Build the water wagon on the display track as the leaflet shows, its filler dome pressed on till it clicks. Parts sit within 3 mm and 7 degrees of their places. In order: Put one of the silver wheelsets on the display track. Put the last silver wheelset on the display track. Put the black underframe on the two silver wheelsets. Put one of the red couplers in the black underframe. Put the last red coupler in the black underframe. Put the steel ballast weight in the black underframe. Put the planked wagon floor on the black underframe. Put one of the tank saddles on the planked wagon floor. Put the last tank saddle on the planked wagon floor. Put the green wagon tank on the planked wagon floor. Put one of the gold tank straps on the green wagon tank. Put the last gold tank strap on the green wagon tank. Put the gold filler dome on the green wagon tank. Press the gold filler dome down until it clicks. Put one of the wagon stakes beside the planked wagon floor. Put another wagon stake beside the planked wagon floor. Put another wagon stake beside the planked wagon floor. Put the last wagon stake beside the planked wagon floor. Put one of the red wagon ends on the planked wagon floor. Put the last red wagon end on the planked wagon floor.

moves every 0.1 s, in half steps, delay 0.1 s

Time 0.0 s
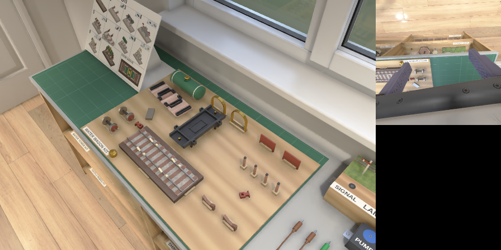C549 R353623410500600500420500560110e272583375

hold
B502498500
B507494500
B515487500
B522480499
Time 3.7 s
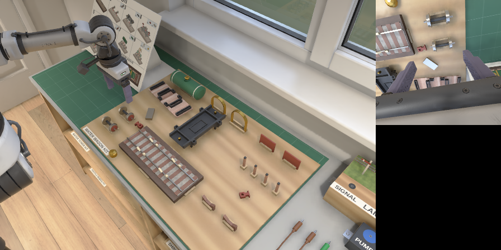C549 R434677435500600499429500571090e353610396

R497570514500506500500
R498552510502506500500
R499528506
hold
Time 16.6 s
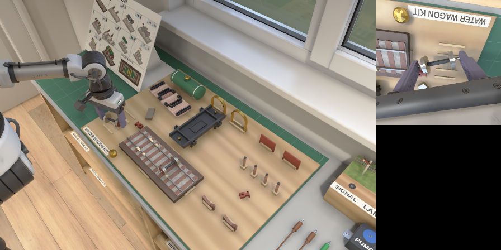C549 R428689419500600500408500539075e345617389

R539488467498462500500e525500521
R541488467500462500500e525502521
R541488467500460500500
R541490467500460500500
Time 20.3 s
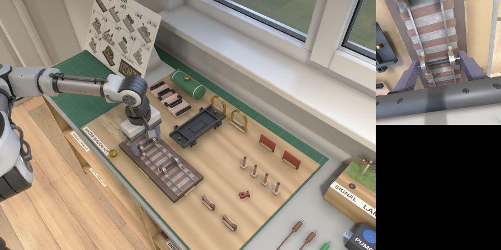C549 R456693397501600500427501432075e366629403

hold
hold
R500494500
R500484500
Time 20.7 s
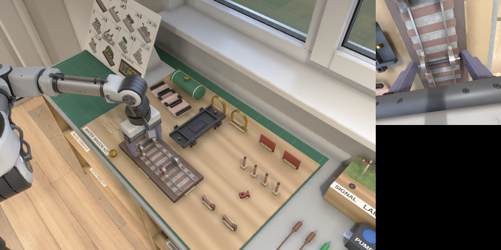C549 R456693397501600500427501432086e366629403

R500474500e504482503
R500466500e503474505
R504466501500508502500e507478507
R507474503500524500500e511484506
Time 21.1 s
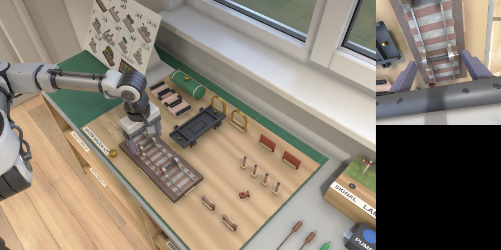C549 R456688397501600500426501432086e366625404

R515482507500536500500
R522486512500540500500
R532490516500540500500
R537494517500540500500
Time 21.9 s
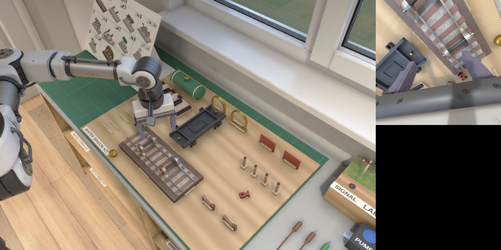C549 R468683403500600499402500480086e379620409

R547500523500540500500
R547502523502540500500
R547502523502540498500
R548502523500540498500
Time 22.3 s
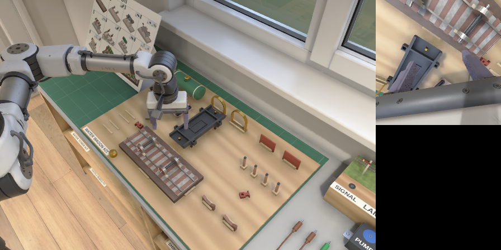C549 R478683408500600500400500508086e389620412

R547504523500538500500
R545506523500538500500e544492506
R543506522500540500500
R541506520500540498500
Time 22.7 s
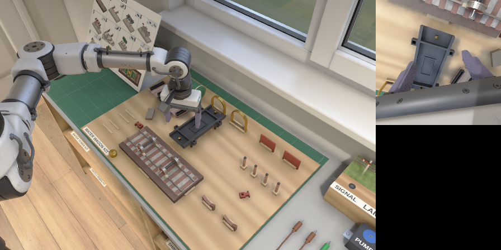C549 R487684413500600499406500535086e398620413

R537508517500540498500
R534508517500540500500
R528510513502540500500
R520512510502538500500
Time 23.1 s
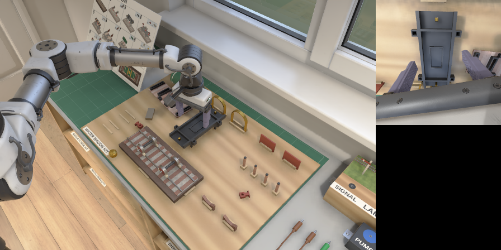C549 R495686417500600499421500561086e406621414

R511510506500530500500e510498500
R506504503500516498500
hold
R498500500500500500500
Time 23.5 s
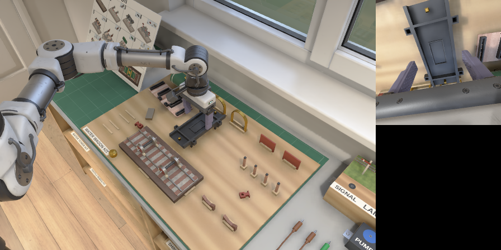C549 R497687418500600500432500574086e407621414

hold
R500508500
R500524498
R500536498
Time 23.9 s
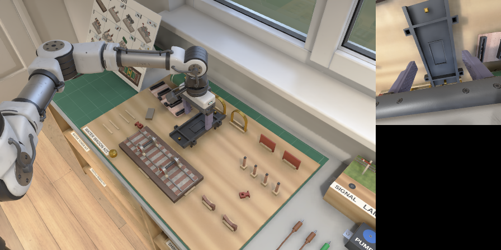C549 R497690418500600500432500574086e407622413

R500540500
R500534500
R500526500
R500516502
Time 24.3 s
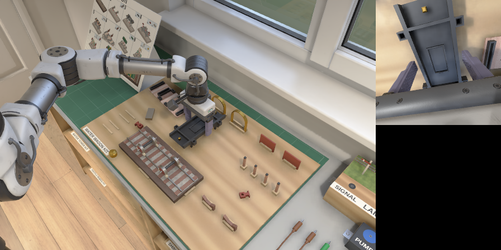C549 R497696418500600500432500574086e407626413

R500508500
hold
R500500500500500500482
hold
hold
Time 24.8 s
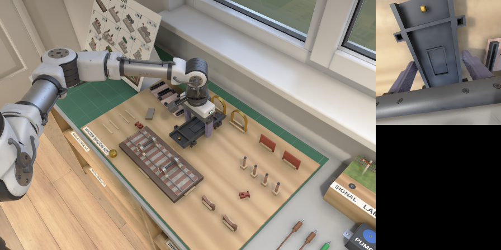C549 R497697418500600500432500574086e408626413

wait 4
R500500500500500500496
hold
hold
R500496500
R500490500500498500500e498488502
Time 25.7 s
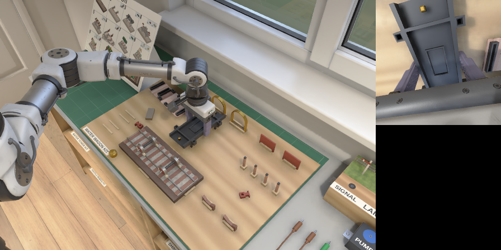C549 R497697418500600500432500574072e408626413

R498468498500488500500e495476503
R495450495500476500500
R488440490500468500500
R483442483500466500500
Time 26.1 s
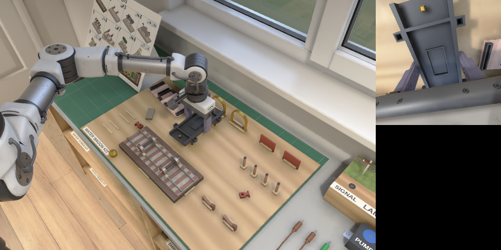C549 R496690417500600500424500565072e406622414

R479450480500464500500
R476458477500464500500
R473466472500464502500e476484499
R469472472500464502500e474484499
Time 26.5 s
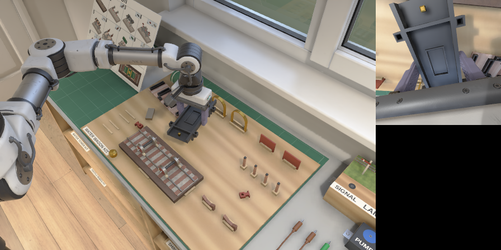C549 R491680412500600500409500541072e401618414

R469476470500462500500e472486499
R467482469498462500500e468494498
R468484467498464500500e466490498
R466488467500464500500e470492496
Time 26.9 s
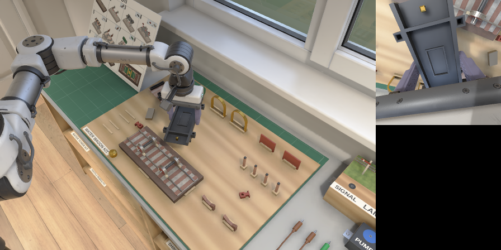C549 R485676407500600500402500518072e394616413

R466492467500464500500
R466492467500464500500
R466498467498462500500
R468500467500462502500
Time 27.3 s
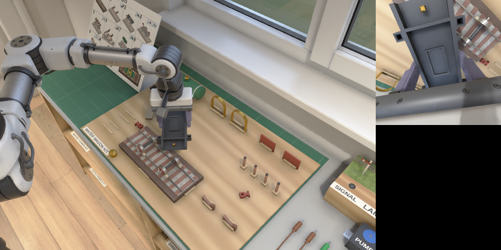C549 R478674399501600500400501492072e388616412

R467502469500464502500
R469504470500464500500
R471506472498464500500e475502493
R473508472498464500500
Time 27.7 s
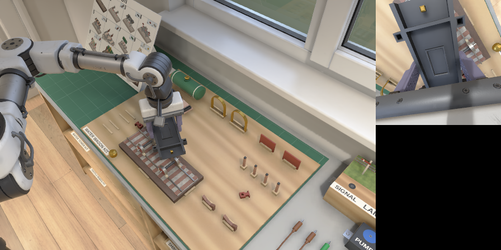C549 R472675393500600500406500466072e382617411

R474510475500464500500
R477514479500462500500
R485514485500462500500
R490516490500466500500
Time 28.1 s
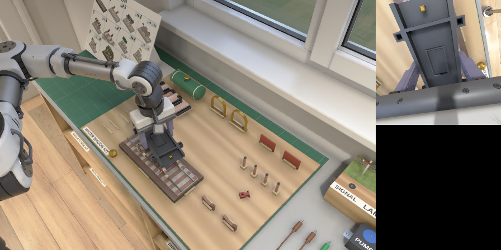C549 R467677388500600500418500442072e379619409

R495518495500478500500
R498518498
R500512500
R500504500
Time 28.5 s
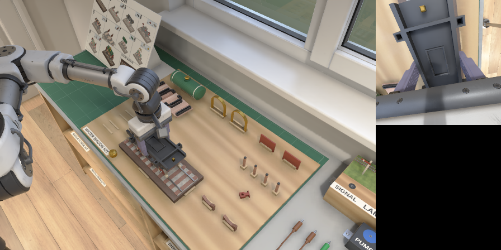C549 R466681387501600500427500432072e378621409

hold
hold
R500502500
R500508500
R500512500e502496500
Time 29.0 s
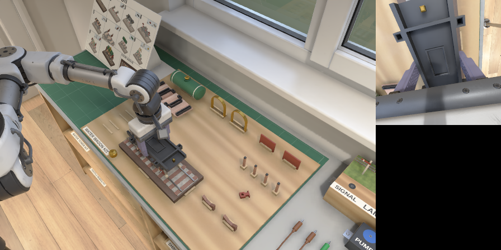C549 R466681387501600500426500432072e378621409

R500514500e500500500
R500516500
R500518500
R500516500
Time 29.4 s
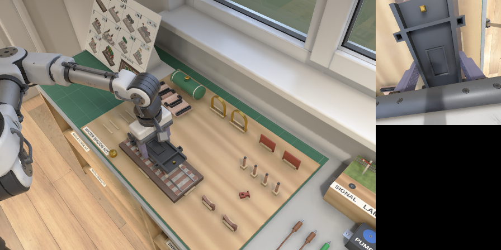C549 R466685387500600500426500432072e378622409

R500514500
R500514500
R500512500
hold
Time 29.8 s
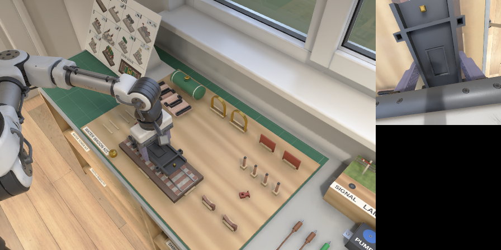C549 R466688387501600500426500432072e378624409

hold
hold
R500500500500500500512
hold
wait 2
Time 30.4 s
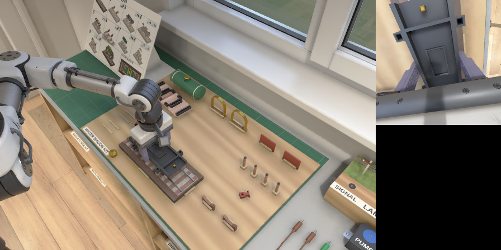C549 R466688387501600500426500432074e378624409

hold
hold
R500488500
R500468500
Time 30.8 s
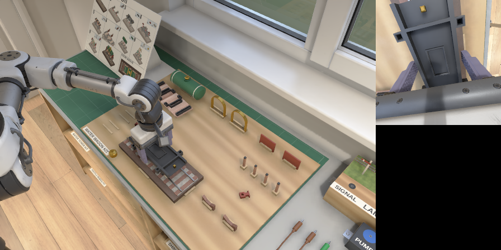C549 R466687387501600500426500432084e378624409

R502458498500508500500
R507468497500524500500
R514480492500536500460e517478507
R520488490500540500460
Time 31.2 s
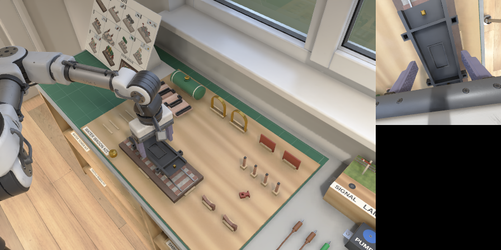C549 R467681386501600500417500444084e380620410

R527490485500540500460
R534492482500540500500
R538494481500540500500
R541494479500540500460
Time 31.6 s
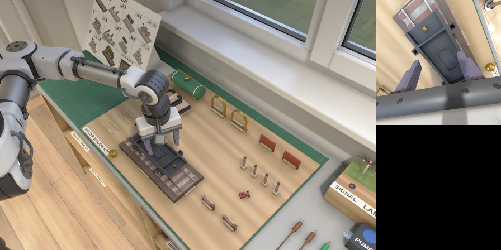C549 R474679383500600500405500470055e388618412

R545496478500540500473
R547498478500540500500
R549500477500540500500e558492507
R550500475500540500500
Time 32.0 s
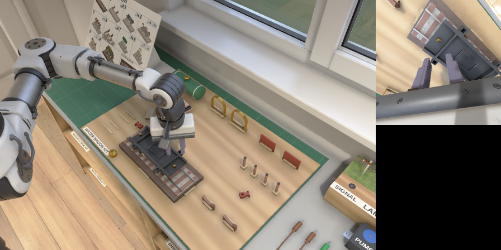C549 R483678379500600499400500498028e400618414

R552500473502540500500
R552502473500540498500
R552504473500540498500
R552504473500538500500
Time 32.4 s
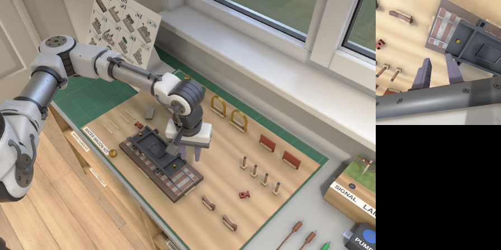C549 R494679373500600500404500527028e413618414

R554506474500538500500e563498492
R554508474500540500500e559496491
R552508473500540500500
R552508473500540500500
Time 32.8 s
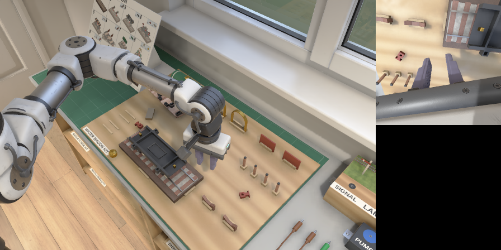C549 R505680368500600500415500553028e426618411

R552510475500540498500
R550512475500540498500
R547514476500538500500
R545514478500538500500e546500482
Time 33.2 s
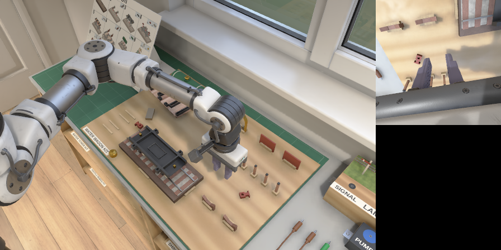C549 R516683363500600500433500574028e438619408

R543518478500540500500e546500480
R541518479500540500500
R536522482500540500500
R531524486500540498500
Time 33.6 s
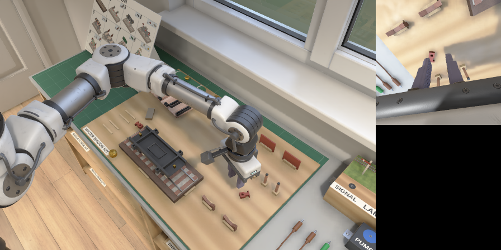C549 R524687359500600500457500590028e447620404

R525526488500540498500
R518528491500538500500
R511524494500530500500e512506492
R505514497e505502497
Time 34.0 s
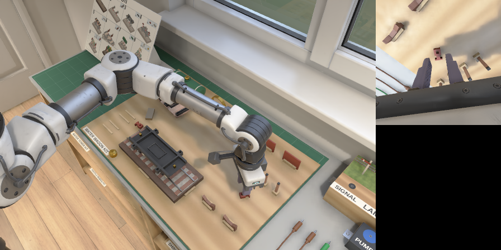C549 R528692357500600500482500598028e451623402

Re500498500
R498502502500500500500
hold
R500500500
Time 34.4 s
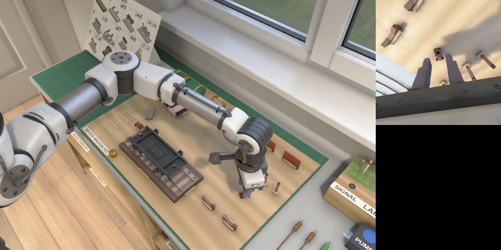C549 R528693357500600500484500599028e451623402

R500506500
R500516500
R500528500
R500530500
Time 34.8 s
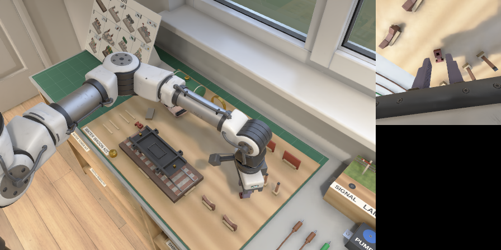C549 R528696357500600500484500599028e451625401

R500528500
R500522500500498500500
R500518500
R500512500
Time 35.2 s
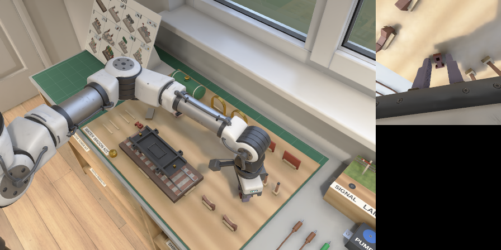C549 R528701357500600500483500599028e451627401

R500508500
hold
hold
R500500500500500500483
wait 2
